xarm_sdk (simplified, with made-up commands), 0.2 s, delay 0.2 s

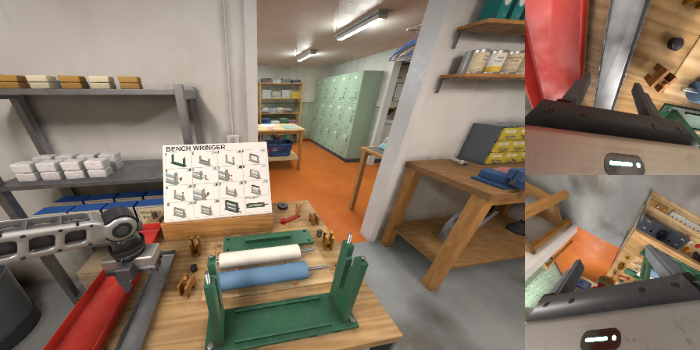R 337 -340 328, 48 0 -88, -76 50 -42, 110. L 333 421 70, 0 0 -100, 43 -90 0, 74. Base. Head 17 25. Camera 128 26 538, 87 26 -42, 28 -96 0
right.set_servo_cartesian([337.3, -339.7, 328.3, -154.5, 13.9, -116.8])
right.set_gripper_position(850)
left.set_servo_cartesian([333.4, 421.0, 70.2, -179.9, -0.1, 25.2])
left.set_gripper_position(569)
base.move(0.0, 0.0, 0.0)
head.move(16.6, 24.6)

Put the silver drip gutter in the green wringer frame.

right.set_servo_cartesian([337.9, -339.5, 328.1, -154.5, 13.8, -116.8])
left.set_servo_cartesian([346.0, 426.8, 31.3, -179.8, -0.1, 25.2])
base.move(-0.1, 0.0, 0.0)
